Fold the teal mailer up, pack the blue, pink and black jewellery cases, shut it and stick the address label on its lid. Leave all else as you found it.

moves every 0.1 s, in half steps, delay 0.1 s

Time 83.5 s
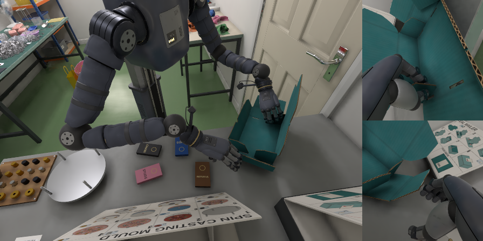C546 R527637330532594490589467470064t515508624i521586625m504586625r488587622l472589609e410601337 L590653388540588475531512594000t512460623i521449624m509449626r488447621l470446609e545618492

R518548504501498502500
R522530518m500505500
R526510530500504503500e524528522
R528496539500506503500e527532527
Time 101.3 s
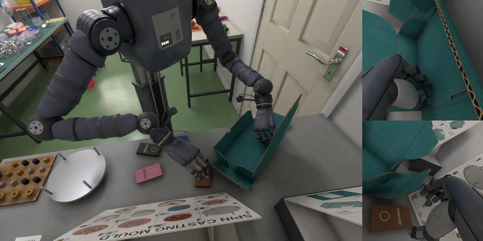C546 R501637325528594482579467448063t515508624i521586625m504586626r487586622l472589609e388593341 L575655361533588467551513585000t517460623i522447625m503451624r488453619l473450608e555618473

R508542481500496500500r500511500l500508497 Lm502509495
R510540485502496501500m500506500l500506497 L499514502
R514528498t500498500l500503499
R518512509502500504500 L499514502m501510494r501502499
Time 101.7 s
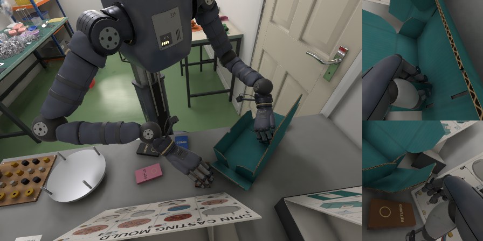C546 R503645321528595483581467451086t515496624i521597625m504598625r487598622l472597606e390595341 L575655361533588467550513585000t517460624i523447625m504451624r488453620l473450608e555618473

R519502518502500504500
R518498519502500504500e519512495 L499512502
R518498519502502504500
R517498517502502504500 L499510502
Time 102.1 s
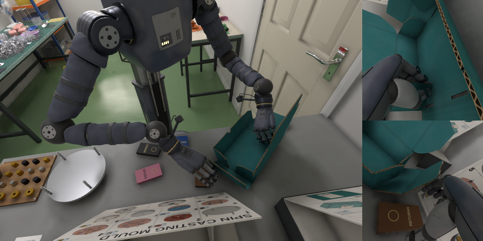C546 R506647324525595484582470450088t515495624i521598625m504598625r487598622l472599605e394599341 L575655361533588467550513585000t517460624i523447625m504451624r488453620l473450608e555618472

R511500512
R503500503502500501500
R500500500i500501500 Lt501470484m501511493r500501500
hold
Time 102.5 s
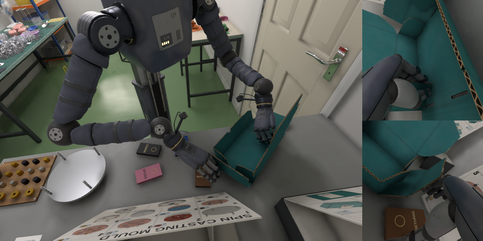C546 R509646327523596485582472449088t515496624i521598625m504598625r487598622l472598605e397601342 L575655361533589467551513585000t517460624i523447625m504451624r488453620l473450608e555618473

hold
L499506502t500470485m500513492r500502499
L499502502
R507496508498504496500
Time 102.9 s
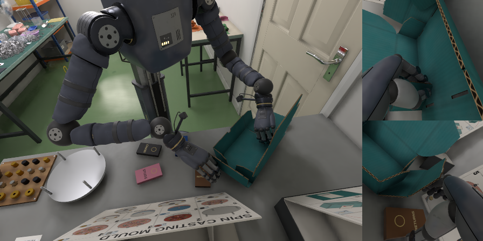C546 R509646327523596485582472449088t515495624i521599625m504598625r487598622l472598605e397601342 L575655361533589468551512585000t517460623i523447625m505451624r488453620l473450608e555618473

R511490514497508495500
R513488518495510493500
R516490518493508492500
R516492518493506492500
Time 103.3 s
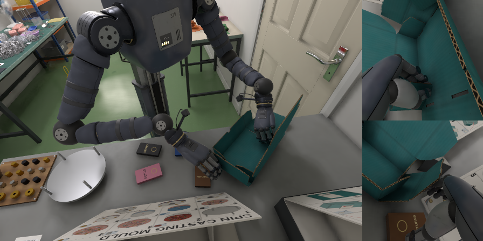C546 R511644329526595482578468446088t515495624i521599625m504598625r487598622l472598605e398605346 L575654362533589468551512585000t517460624i523447625m505451624r488453620l473450608e555618473

R515492517495506493500i500499500
R510494510497504495500
hold
Ri501500500
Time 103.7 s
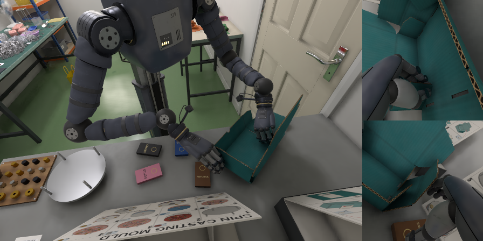C546 R514643332530593477574462444088t515495624i520598625m504598625r487598622l472598605e400610352 L575654362533589468551512585000t517461624i523447625m505451624r488453620l473450608e555617473

Li496520490r501503499
R500500503
R508498512498504499500i501501501 L500506500
R518494522495508496500 L500510500t499470485i497521489
R521494528497508495500 L502514501
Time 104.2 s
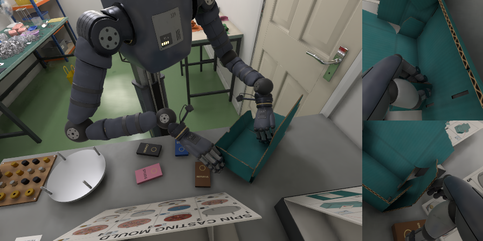C546 R515642333530592476573461443088t515495624i521598625m504598625r487598622l472598605e401611353 L575655361533589468551512585000t517460624i522447625m505451624r488454621l473450608e555618472

R520494526497508495500e523524532 L502516501
R522498520497508497500e527522527 L503518500
R526500516498508499500i500499499e531522528 L503522500
R527500514498508499500e533522526 L503526500
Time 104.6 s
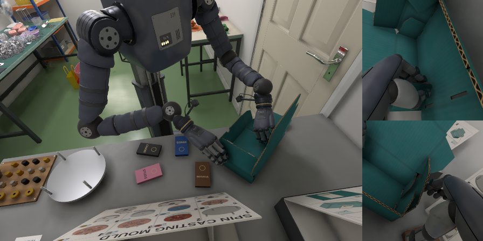C546 R519641339532590472567457440088t515495624i521599626m504598625r487598622l472598605e407617361 L575655361533589467551513585000t516461624i521447625m505451624r488454620l473450608e555618472

R528502513498508499500 L504530501t504465481i498519491m500509495r500502499
R530502511500508500500 L504532501
R528502510500506500500i502501500 L504536501
R521504506i503501500
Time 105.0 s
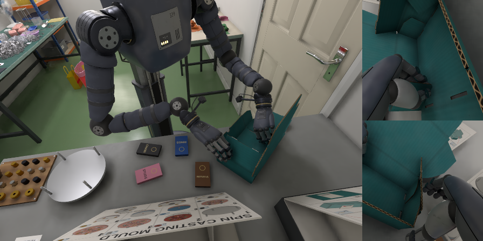C546 R524640342531590469562456436088t515495624i519598625m504598625r487598622l472598605e414622367 L575655361533588467551513585000t517460624i521448625m502452624r488454621l473450608e555618472

hold
hold
Ri503499501
Rt500504500i502493501m500496500r500497500l500497502
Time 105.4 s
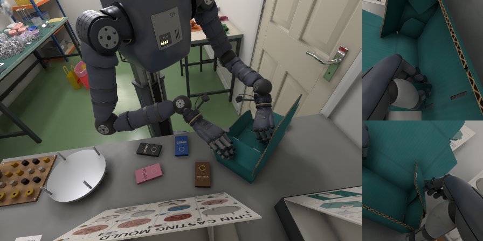C546 R526640343531589468561455435089t515495624i520600625m504598625r487598622l472598605e416623369 L575655361533588466551514585000t517460624i521448625m502452624r488454621l473450608e555618473

R508504496t500512500i501485501m500488500r500489500l500490504
R511504496499498502500t500512500i501487500m500488500r500489500
R513506497497498500500t500499500i501487500m500488500r500489500l500492502
R511506496498498499500t500494500i501486500r500490500l500494500
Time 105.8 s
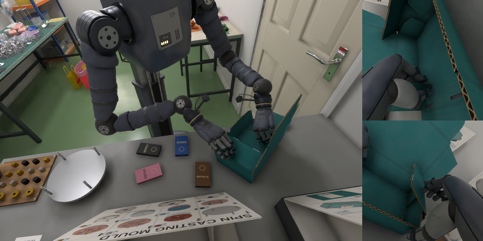C546 R526640343531589467561454435073t515503624i520593625m504589625r487590622l472591609e417623369 L575655361533588466551514585000t517460624i522448625m502452624r488454621l473450608e555618473

R511506496m500495500r500495500l500496500
R512508494500496500500i501493501m500495500r500495500l500496500
R512508494500494500500i501494500l500497500
R512506494500492500500i501494500
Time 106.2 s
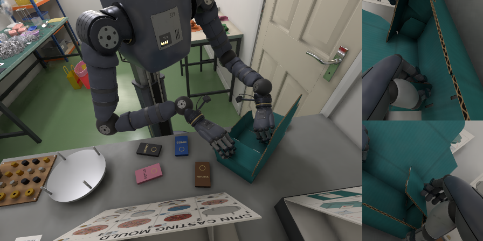C546 R528640342533588466561452437071t514497624i520585625m504581625r487581622l472584609e417623369 L575655361533588466551514585000t517460624i522448625m502452624r488454621l473450608e555618473

R514508496500490503500
R513510497500488503500t501507501i501497500m500499500r500497500l500496500
R508510499500484500500t501524501i500490499m500495499
R505510504500480497500t502539498i500482498m500491498
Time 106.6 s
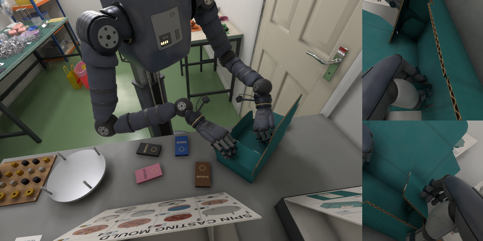C546 R530640342536587467564451441069t514496624i520582625m504579625r487579622l472581609e417622366 L575655361533588466551514585000t517460624i522448625m502452624r488454621l473450608e555618473

R502510504498478499500t503541495i500480497m501489497
R503510503502474501500i500480497m501486498r500497500l500498500
R507506498503472503500t503523493i500485497m501483498r500489500l500490500
R509506495503470505500t501510497i500493500m500485500r500483500l500483500e488466432 L502538501
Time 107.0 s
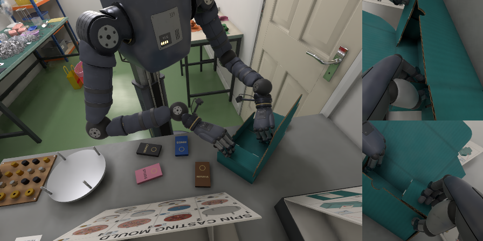C546 R529640344542586472572450453028t515525624i521564623m504572623r487576622l472578609e412618359 L575655361533588466551514585000t517460623i521447625m502452624r488454621l473450608e555618472

R511508496504468508500t500500499i500500502m500489500r500485500l500485500e497458423
R512508494506468512500t499494501i500505503m500495501r500497499
R513512497509470518500i500505502r501496499
R513514497509474520500t500497501r501497499
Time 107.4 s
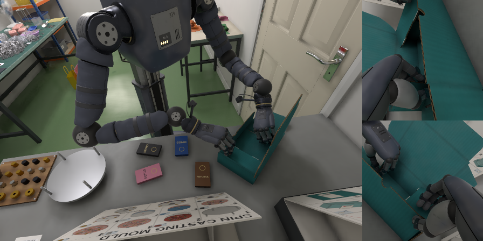C546 R531640345543589483584454471019t515525623i520559624m504559624r487563622l472561609e411610344 L575655361534588466550514585000t517460623i521447625m502452624r488454621l473450608e554618472

R509512495508476525500t500497500i500503500m500501500r500499500
R508514493509480528500t500496500
R506518492507486529500i500502500m500501500
R505522491506492531500t500497501
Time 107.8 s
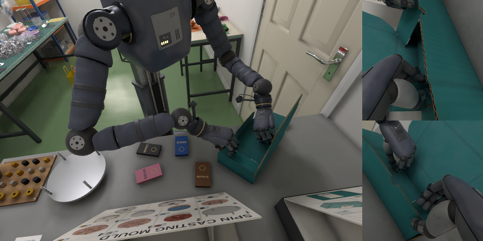C546 R532641346529595494594470485026t515520624i521563624m504560624r488562621l472560609e418601330 L575655361533588466550514585000t517460623i521447625m502452624r488454621l473450608e554618472

R504522488506494533500
R503522487506494533500t500499500m500501500
R500522487504498524500t500503500i500498501m500497501r500501500
Rm500497500
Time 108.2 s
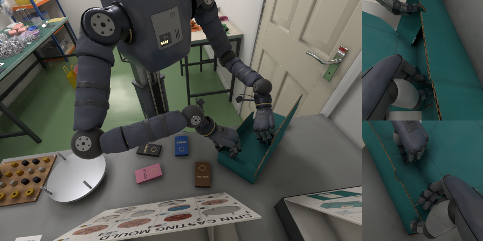C546 R532643346508600498599491490030t516517625i521564625m504560625r488562621l474560609e428597324 L575655361533588466550514585000t517460623i521447625m502452624r488454621l473450608e554618472

hold
Rt499502500r500502501
R497518487503498505500l498500500
R494518485503486505500t499499500i501504500m500506501r500506501l497505501
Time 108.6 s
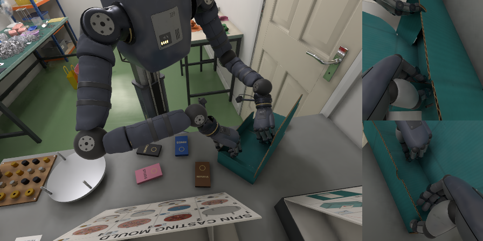C546 R532644346505600498599495490027t516518625i520562626m504558625r488563621l475561609e429597324 L575655361533588466550514585000t517460623i521447625m502452624r488454621l473450608e554618472

R494516482502474507500t499497499i501512500m500515501r500507501l497511501
R495514478502468510500t499495500i500517500m500519501r500512501l496516501
R498512478502466510500t499495500i500515500m500515500l498517499
R500508474501464508500t499496500m500511500r499510500l500512499
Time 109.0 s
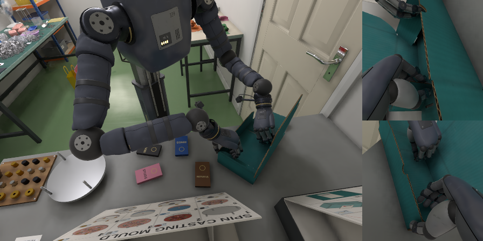C546 R531645345501600499600499509041t516515624i521572626m504570626r488571622l472571610e430592320 L575655361533588466550514585000t517460623i521447625m502452624r488454621l473450608e554618472

R504504473499464507500t498498500r499510499
R507504469499464507500r499509499
R509504469499464507500
R512504469501466506500t500501500r500499500
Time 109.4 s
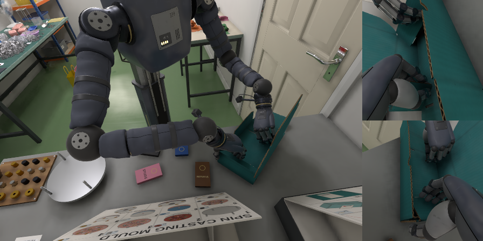C546 R531646341497600497593504536055t515511625i521581626m505581626r488584621l472583609e434586316 L575655361533588466550514585000t517460623i521447625m502452624r488454621l473450608e554618472

R517504470499466504500t500502500m499498499r500496500
R518504468499464504500
R518504468499466504500m499497499
R513504477499480502500
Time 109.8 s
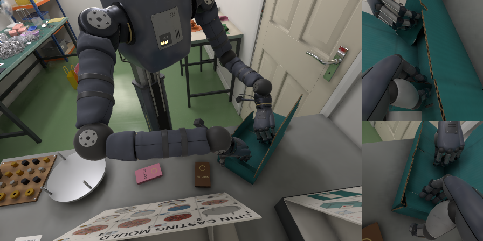C546 R533646335494600495580507560054t515513625i521581626m504583625r487583621l472583609e441584315 L575655361533588466550514585000t517460623i521447625m502452624r488454621l473450608e554618472

hold
Rm499496500
hold
R504506495502500501500t500504500i500496500m500499500r500496501l500496500
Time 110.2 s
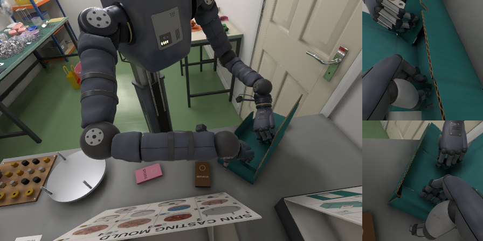C546 R534645333495600494574508567054t515513625i521581626m504583625r487582621l472583609e444584315 L575655361533588466550514585000t517460623i521447625m502452624r488454621l473450608e554618472

R503508493503500500500i500495500r500495501l500495500
R506510489505498497500t500504500i500495500m501501500r500495500l500495500
R506512489507498495500t500504500i500500499r500499500l500495500
R506512489507498495500t500504500i500501500l500495500
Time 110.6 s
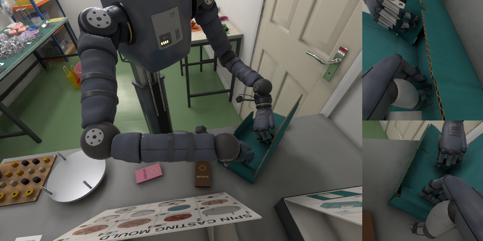C546 R535646332496600496573505568049t515516625i521579626m504582625r487579622l473579609e444584315 L575655361533588466550514585000t517460623i521447625m502452624r488454621l473450608e554618472

R506512489507496495500t500504500r500501500l500495500
R508514491506496492500t500504500l500495500
R506514492506498492500t500504500l500495500
R506512492507498495500t500505500i499500500l500495500
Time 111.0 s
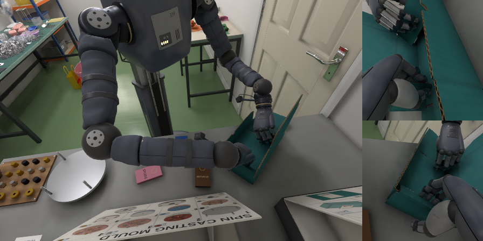C546 R536647331502600501571498570046t515521625i522581626m504583625r488580622l473573609e443586316 L575655361533588466550514585000t517460623i521447625m502452624r488454621l473450608e554618472

R508512491507496495500t500505500l500498500
R508514491507496495500t500504500l500501500
R508514491507498495500t500504500l499501500
R506514492507498495500t500504500
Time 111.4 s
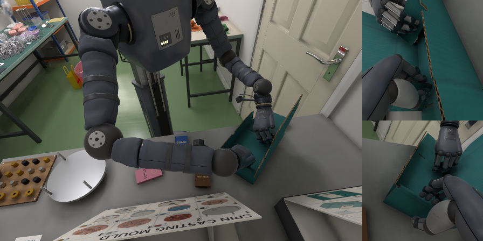C546 R537649331507600506569491572041t515526625i521582626m504583625r488580622l473571609e443588318 L575655361533588466550514585000t517460623i521447625m502452624r488454621l473450608e554618472

R506512492504496498500t500504500
R505512494502494501500t500504500
R504512495500494503500t500504500
R504514495496494505500t500504500
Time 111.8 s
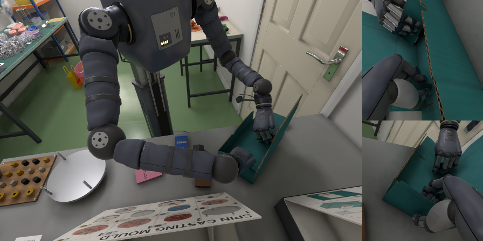C546 R537650330509599509566487574037t515531625i521582626m504583625r488580622l473572609e445590319 L575655361533588466550514585000t517460623i521447625m502452624r488454621l473450608e554618472

R504514495495494506500t500504500e514492496
R503512497496492505500t500504500
R504510498496492505500t500504500i501500500
R504510498496494505500t500501499l500508500
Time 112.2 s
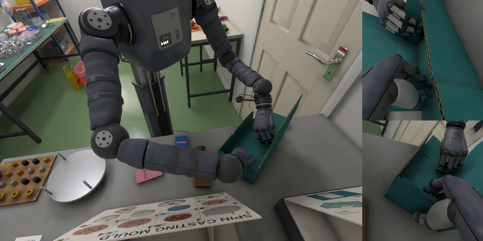C546 R537652330506600506562491578033t515535625i521582626m504583625r488579622l472572609e447589318 L575655361533588466550514585000t517460623i521447625m502452624r488454621l473450608e554618472

R505508497497496503500t501512495i500492499m500496499r500498500
Rt502524489i499485498m500493499r500497500
Rt503531485i499480497m500490498r500495499l500501500
Rr500495499l500498500
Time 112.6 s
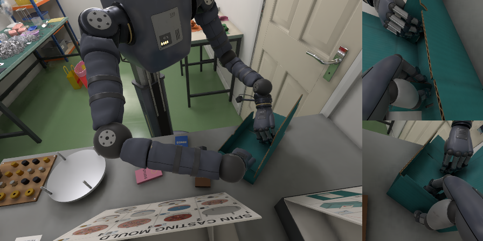C546 R537653330504600504560494580028t516538623i521581625m504581625r488578622l472579609e449588318 L575655361533588466550514585000t517460623i521447625m502452624r488454621l473450608e555618472

Ri500483497 L504504498500500500500
R509500502i500483497m500494499r500497500
Rt503523488r500496500l500498500
Rt503521490i499483497m500494499 Lt502467481i497521489
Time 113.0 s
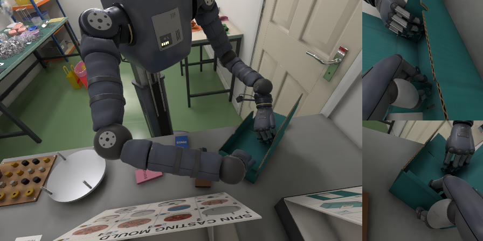C546 R537654329503600504560495580017t516545621i521577625m504576624r488575621l472577609e449588318 L576655361534588466550514585000t518460623i522446626m502452624r488455620l473450608e555618473

hold
Rl500499500 L497506497
Rt503522489i500484496m500494499r500496499l500498500
Ri500484496 L500500500500500500500
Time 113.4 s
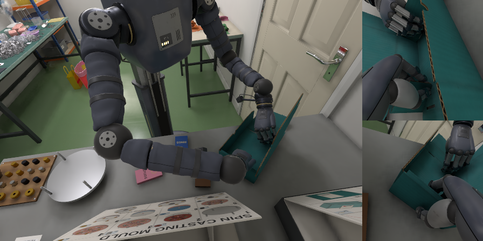C546 R537653329503600504560495580015t516545622i521575625m504575624r487573621l473576609e449588318 L576655361534588466550514585000t518459623i522446625m502452624r488455620l473450608e555618473

hold
hold
Rt503521490r500498500l500501500
L500500500
hold
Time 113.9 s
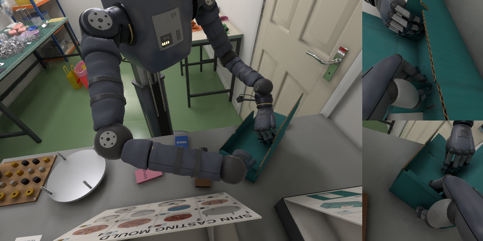C546 R537653329503600504560495580013t516546622i521575625m504574624r487572621l473575609e449588318 L576655361534588466550513585000t518459623i522446625m502452624r488455620l473450608e555618473

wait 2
Lt501471485i498521490
Lt500486494i499510496m502503498r500501500
Ri499483496m500493498r501495499l500498500 Lt500501500i501500500m500499500r500499500
Lt500502500i501498500m499498500r500498500l500498500
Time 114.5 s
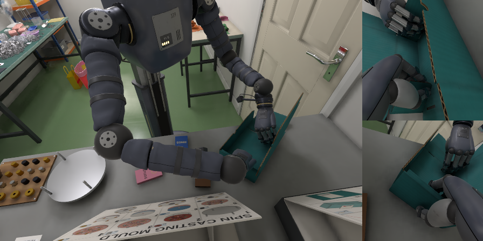C546 R537653329503600504560495580013t516547622i521575625m504574624r487572621l473575609e449588318 L576655361534588466550514585000t518459623i520445625m502452624r488455620l473450608e555618473

Lt500502500i500497500m499497500r500496500l500496500
Lt500502500i500496500m499496500r500495500l500495500
Lt499506500i500494500m499490500r500491501l499492500
Rt502519491i500483496 Lt498506501i500496500m500491501l499492501
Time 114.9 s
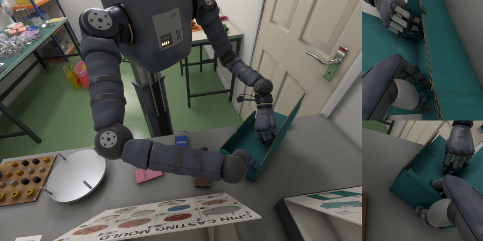C546 R538653330503600505560494580011t516547622i521574625m504573624r488571621l473573609e449588318 L576655361534588466550514585003t518463623i521442626m502448624r488452620l473446608e555618473

Lt498506501i500498500r500495500l500492501
Lt498505501m502497501r500495500
Rt501519491i499482496r500495499l500499500 Lt498504501r499494501
L500500500504502501500i499501500m502499500e527486499
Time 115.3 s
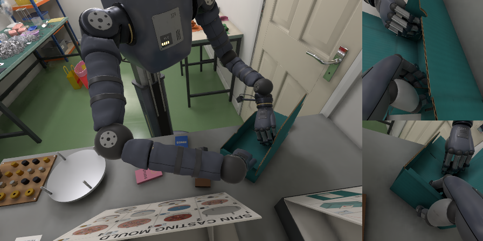C546 R538653330503600505560494580011t516548622i521574625m504573624r488571621l473573609e449588318 L576655361534588466550514585015t516469624i522438626m502440625r488444620l472437609e555618473

L501500498506502502500t499503500e554468503
Lt500501500e563458507
Lt501498500e562454509
Le557454505
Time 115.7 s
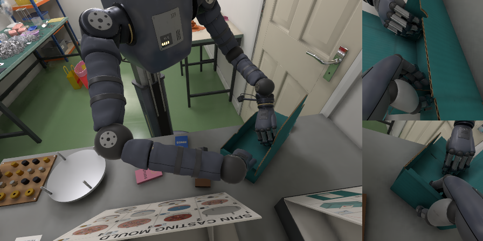C546 R538653330503600504560494580011t516547622i520574625m504573624r488570621l473572609e449588318 L576655361533589468551512585018t514472625i521439626m504439625r487439622l473437609e564612474

Lt501497500e553454501
Le549452496
Lt501498499e545452492
Lt501498499e540454491
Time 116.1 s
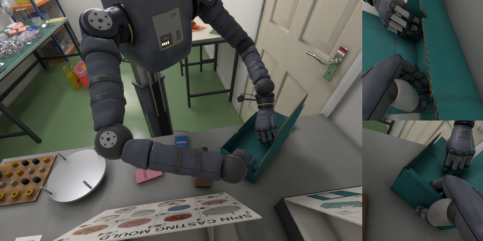C546 R538653330503600504560494580011t516547622i520574625m504572624r488570621l473572609e449588318 L576655361533589468551512585016t514470625i521439626m504439625r487439622l473437609e576602474

Le537456489
Le534456486
Rt501519491i500482495m500493498l500499500 Le531456484
Le527458483
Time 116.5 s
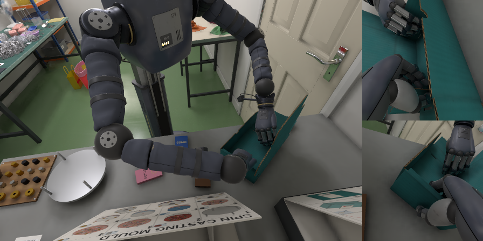C546 R538653330503600505560494580011t516547622i520574625m504572624r488570621l473572609e449588318 L576655361533589468551512585015t515469624i521439626m504439625r487439622l473437609e584592471

Ri500481495r500495498l500498500 Lt500501500e525460482
Le522462482
L497498500e518464481
Le515466481
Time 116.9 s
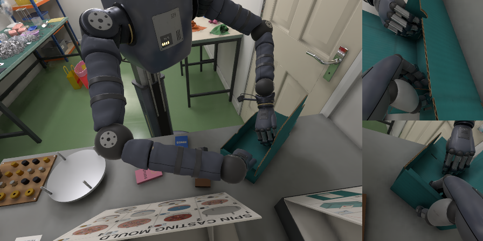C546 R538653330503600505560494580010t516547622i520573625m504571624r487569621l473571609e449588318 L576655361533589468551512585015t515469624i521439626m504439625r487439622l473437609e590583468

Rt500520491l500501500 L487490510
L475480521
R499500502 L470460527
R499502502 L473440527e511472527
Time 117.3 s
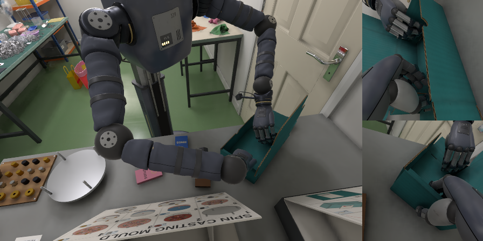C546 R538653329503600505560494580010t516547623i520573625m504571624r487568620l473571609e449588318 L573652363533589468551512585016t515470624i521439626m504439625r487439622l473437609e592579468

L474430523t500498501
L474430520
L464438512497492510500t500498500
R500504500 L456450503494484521500
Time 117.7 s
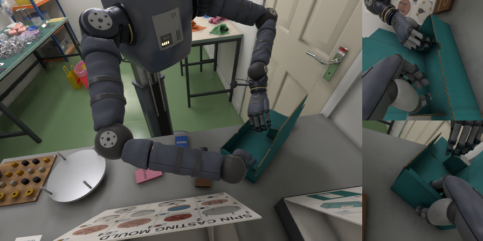C546 R538653330503600505560494580010t516547623i520573625m504571624r487568620l473571609e449588318 L567638369533589468551512585015t515469625i521439626m504439625r487439622l473437609e594573474

L453464495491480527500
R500504500 L453476488489478527500
L453482485489478527500
R500506500 L453484485489478527500
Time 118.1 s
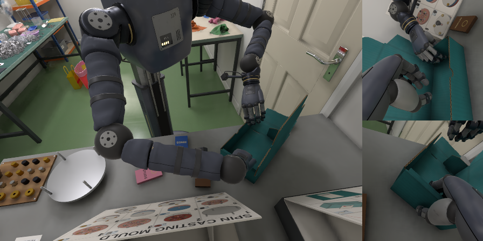C546 R538653330504600505560494580009t516548623i520573625m504571624r487568620l473571609e449588318 L557629368521592466534526590013t515467624i521439626m504439625r487439622l473437609e591578477

L451486484487476526500
L451488484484474523500
L451492484482474519500
R500506500 L453498482482472513500e439576492
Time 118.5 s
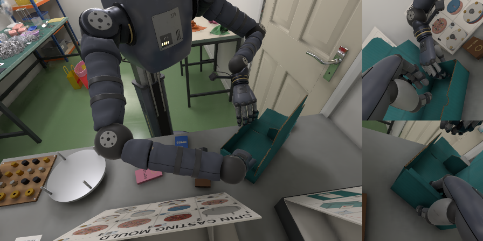C546 R538653329504600505560494580009t516548623i520572625m504571624r487568620l473571609e449589318 L545626364510591459511540591013t515467624i521439626m504439625r487439622l473437609e584591476

R500508500 L454502481480470509500e426580489
L455508482479470504500e414582492
L458512482479470501500e404578492
R500508500 L459514480477470497500e398568490
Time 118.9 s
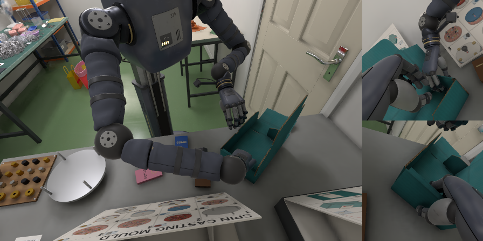C546 R538654329504600505560494580008t516548622i520572625m504570624r487568620l473571609e449589319 L535626360513585449488553584014t515467624i521439626m504439625r487439622l473437609e568609474

L462516480479468494500e396558488
R502510501 L462518480481468492500e397548484
L465522480478470492500e404538479
L468528476478470492500e413528474
